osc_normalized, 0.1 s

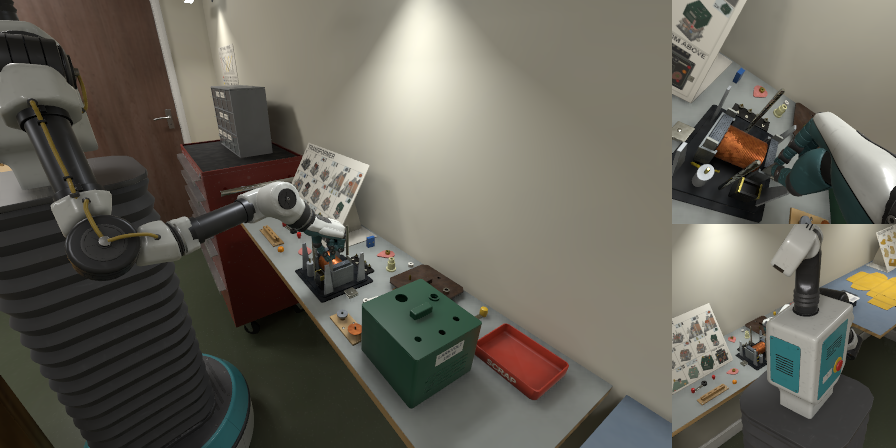R 442 -439 903, 9 -2 -100, 95 -29 10, 0, tips 16 37 124, 17 50 125, 6 45 63, -10 43 56, -22 41 51. Base. Camera 14 -970 1333, 58 69 -44, 76 -65 -3

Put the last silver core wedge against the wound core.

[-0.004, -0.002, -0.003, 0.008, -0.009, 0.014, 1.00, 0.000, 0.000, 0.000, 0.000, 0.000, 0.000, 0.000, 0.000, 0.000, 0.000, 0.000, 0.000, 0.000, 0.000, 0.000, 0.000, 0.000, 0.000]
